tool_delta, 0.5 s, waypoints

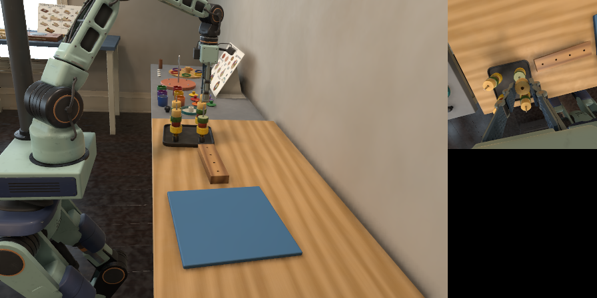R -36 375 1283, 0 100 -1, 17 -1 -98, 34. Base. Camera 578, 4 42 91, 100 -9 0

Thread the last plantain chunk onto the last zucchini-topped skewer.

R501491505501501500493 B500500500
